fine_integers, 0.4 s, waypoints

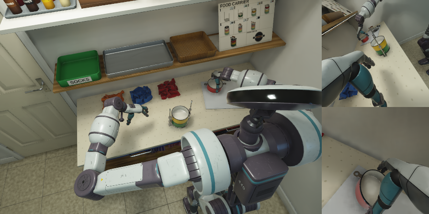R 757 -314 857, -1 0 -100, 97 -25 -1, 119, tips 22 -28 144, 30 143 145, 6 144 146. L 542 387 951, 0 1 -100, -25 97 1, 119, tips 21 14 152, 30 -130 154, 6 -130 154. Base. Camera -160 389 2036, 56 -14 -81, -27 -96 -2
75722,-31409,85730,-24792,-19182,183,11900,2176,-2767,14407,2985,14300,14518,600,14359,14602,54208,38733,95095,3981,-31151,-130,11900,2138,1352,15194,2990,-12960,15360,579,-13011,15448,0,0,0

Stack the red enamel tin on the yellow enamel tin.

75670,-31319,85273,-24804,-19196,163,11900,2182,-2753,14414,2986,14300,14516,598,14379,14627,54204,38747,95082,3982,-31149,-128,11900,2135,1347,15195,2994,-12955,15362,579,-13005,15449,2,1,0
